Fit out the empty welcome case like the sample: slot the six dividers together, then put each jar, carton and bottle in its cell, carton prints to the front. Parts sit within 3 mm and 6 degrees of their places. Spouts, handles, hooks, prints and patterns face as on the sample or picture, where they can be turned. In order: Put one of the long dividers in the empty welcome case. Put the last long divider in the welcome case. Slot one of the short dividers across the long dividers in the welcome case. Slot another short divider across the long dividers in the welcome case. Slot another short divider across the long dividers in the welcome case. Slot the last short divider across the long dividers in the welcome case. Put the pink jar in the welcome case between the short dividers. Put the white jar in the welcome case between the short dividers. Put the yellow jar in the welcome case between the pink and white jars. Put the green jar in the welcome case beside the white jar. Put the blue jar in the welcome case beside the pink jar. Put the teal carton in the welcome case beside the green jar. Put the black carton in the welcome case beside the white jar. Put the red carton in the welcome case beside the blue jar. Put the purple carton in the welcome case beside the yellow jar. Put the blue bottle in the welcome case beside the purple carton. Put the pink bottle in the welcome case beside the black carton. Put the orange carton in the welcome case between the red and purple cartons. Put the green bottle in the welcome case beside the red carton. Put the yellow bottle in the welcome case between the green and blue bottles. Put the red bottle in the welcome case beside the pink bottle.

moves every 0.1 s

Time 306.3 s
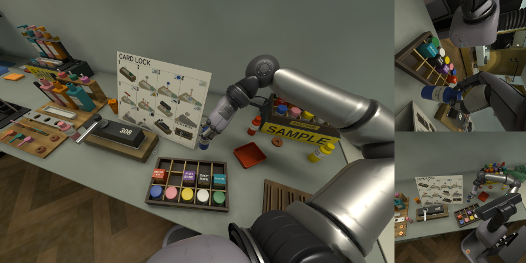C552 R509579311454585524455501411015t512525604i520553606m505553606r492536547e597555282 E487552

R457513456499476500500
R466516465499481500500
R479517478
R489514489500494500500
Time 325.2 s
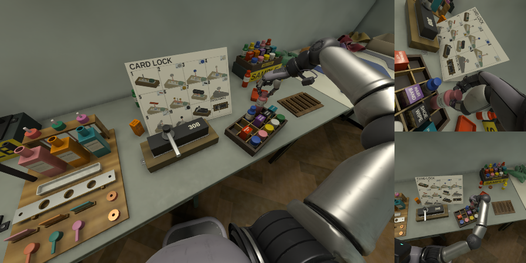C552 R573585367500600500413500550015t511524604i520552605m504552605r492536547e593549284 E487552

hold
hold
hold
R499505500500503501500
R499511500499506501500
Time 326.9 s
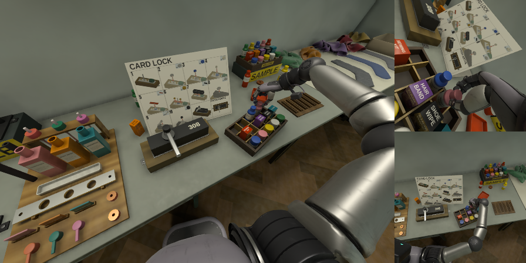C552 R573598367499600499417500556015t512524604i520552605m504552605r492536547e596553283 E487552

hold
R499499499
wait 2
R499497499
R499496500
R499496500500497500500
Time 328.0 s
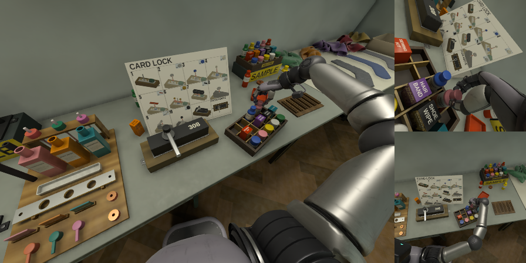C552 R573597367500600500415500552015t512524604i520552605m504552605r492536547e595553284 E487552

R499501499
hold
R500501499
hold
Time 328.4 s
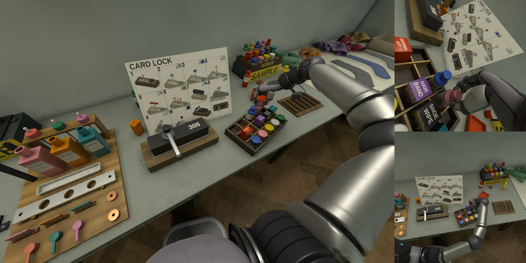C552 R573598367500600500414500552015t512524604i520552605m504552605r492536547e595553284 E487552

hold
R499499499
hold
Rt501518494i497489496m501492496
hold
Rt501514496i498492498m500494498
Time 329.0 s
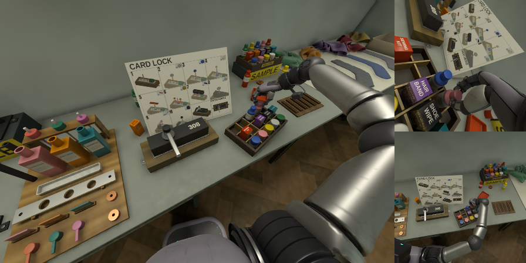C552 R573598367500600500414500552015t512524604i519552605m506552605r492536547e595553284 E487552

Rt501505499i500497499m499497499
Rt501499500i501501500m499500500
Rt501498500i501502500m499502500
Rt500497500i501503500m500503500
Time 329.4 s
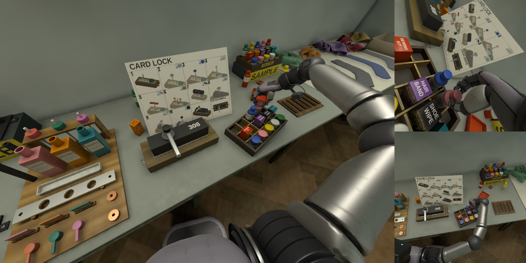C552 R573598367500600500414500552019t512522604i520554605m504553605r492536547e595553284 E487552

Rt500496500i500504500m500504500
Rt500491500i500510500m500511500r500499504
Rt500493500i500509500m500510500r500498505
Ri500507500m501507500r500498505
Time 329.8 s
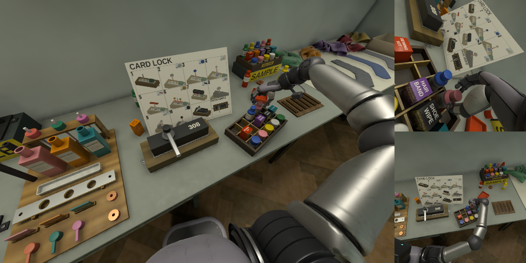C552 R573598367500600500414500552035t512515604i520562605m504563605r492535550e595553284 E487552

Rr500499504
Rr500500503
hold
R499498499
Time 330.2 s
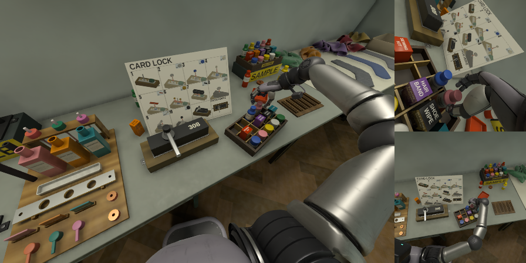C552 R573598367500600500414500552039t512513604i520565605m505565605r492534555e595553284 E487552

R499490499r500500501
R499480499
R495465499
R488455497e494487501
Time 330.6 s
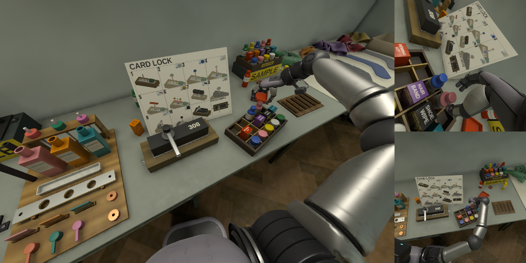C552 R572592367500600500414500552039t512513604i520565605m505565605r492534555e594551284 E487552

R470456495
R453465492500499500500
R439478489
R432489488
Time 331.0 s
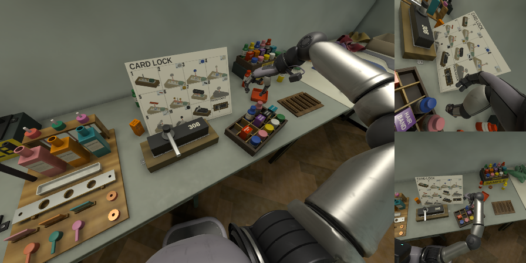C552 R558581365500600500414500551039t512513604i520565605m505565605r492534555e592546283 E487552

R428495487500499500500
R427498487
R427499487500498500500
R427500487
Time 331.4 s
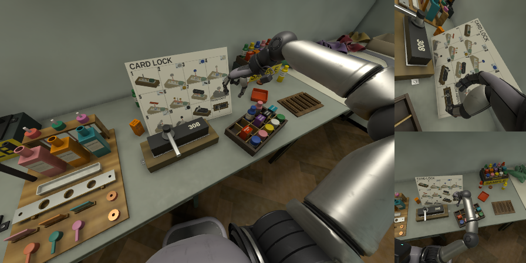C552 R536580362500600500413500550039t512513604i520565605m505565605r492534555e588540284 E487552

R427500487e475483512
R426500487500499501500
R426499487
R426499487500499501500
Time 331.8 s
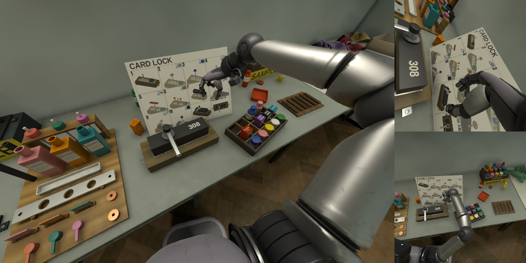C552 R513580358500600500413500549039t512513604i520565605m505565605r492534555e580534288 E487552

R427499487
R427500487500499500500
R427500487500499500500
R427500487500498500500
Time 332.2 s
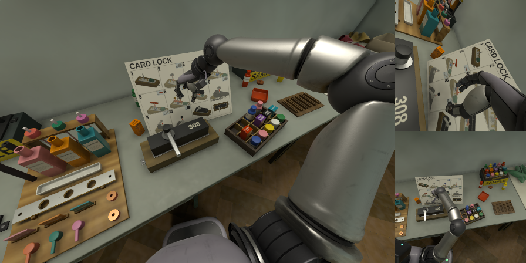C552 R493580355500600500412500548039t512513604i520565605m505565605r492534555e566528292 E487552

R426499488
R426500487e447495511
R426499487
R426500487500499500500
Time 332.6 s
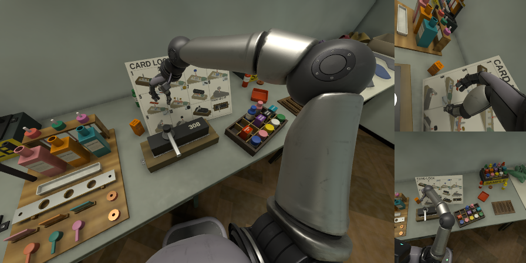C552 R468580351500600500412501547039t512513604i520565605m505565605r492534555e549526296 E487552

R426499487
R427502487501498501500
R432512488
R440524489
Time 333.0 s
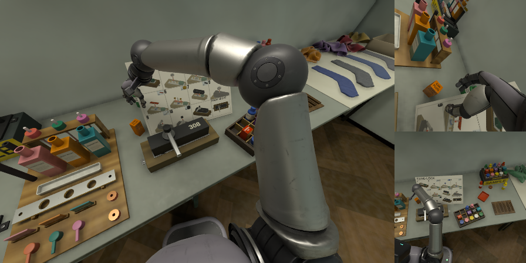C552 R446582347500600500411500546039t512513604i520565605m505565605r492534555e531528297 E487552

R457537492
R474544495
R489539497500500500500
R496528498
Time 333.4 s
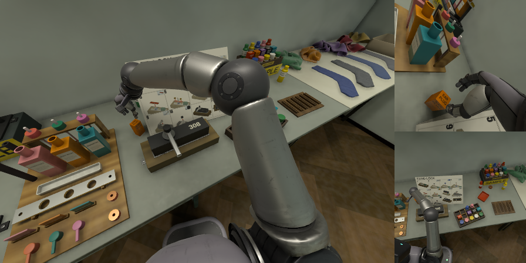C552 R437594346500600500411500545039t512513604i520565605m505565605r492534555e521533298 E487552

R499516498
R500507499
hold
hold
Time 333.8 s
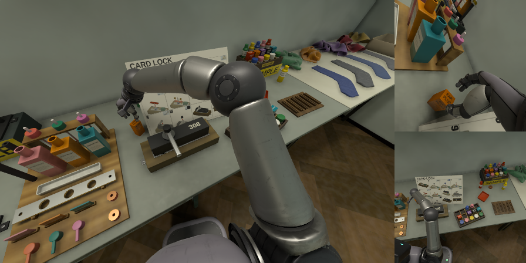C552 R437597346500600500411500545039t512513604i520565605m505565605r492534555e520534299 E487552

hold
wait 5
R501507500
R501515500
R500521500
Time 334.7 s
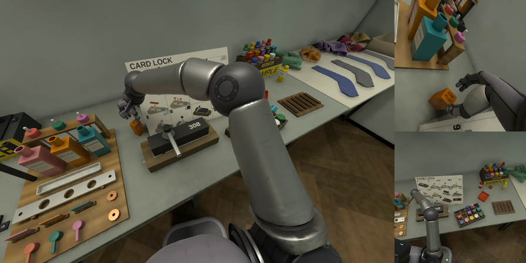C552 R438600346500600500411500545039t512513604i520565605m505565605r492534555e520535299 E487552

R499522500
R499519499
R500515499
R500510499
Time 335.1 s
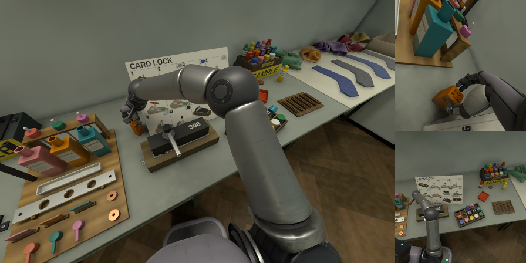C552 R437606346500600500411500545039t512513604i520565605m505565605r492534555e519537300 E487552

R500505499
hold
hold
hold
Rt500504500i500496500m500496500
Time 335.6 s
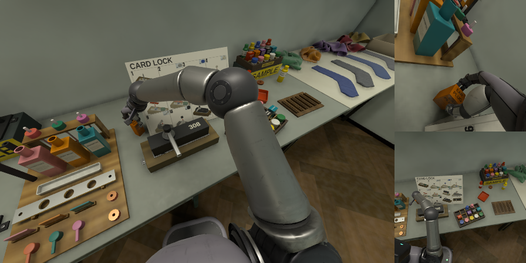C552 R437607346500600500411500545039t512513604i520565605m505565605r492534555e519537301 E487552

Rt500505500i500495500m500495500
Rt500505500m500495500
Rt500504500i500495500m500495500
Rt500504500i500496500m500495500
